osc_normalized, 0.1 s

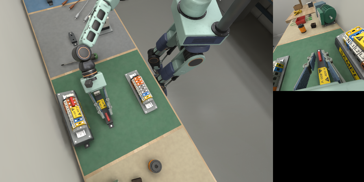R 480 452 59, -29 74 -61, 93 36 0, 27. Base. Camera 422 662 803, -12 -38 -92, -99 9 9

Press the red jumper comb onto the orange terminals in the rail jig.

[-0.005, 0.014, -0.034, 0.000, 0.000, 0.000, 0.61, 0.000, 0.000, 0.000]
